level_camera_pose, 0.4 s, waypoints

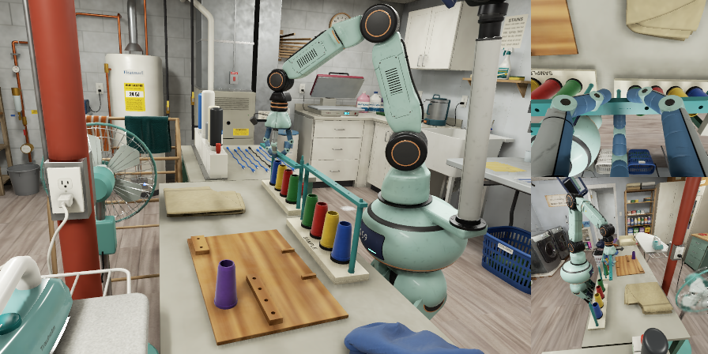R 54 283 1227, 0 100 0, 22 0 98, 28, tips 0 -21 146, 18 9 146, -21 12 146. Base. Camera 525, 2 29 96, 100 -5 0
R513571557500600500522500598028t500500500i500500500m500500500 B500500500

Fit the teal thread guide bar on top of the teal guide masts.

R521561592501600500524499597013t500503499i497499499m506497498
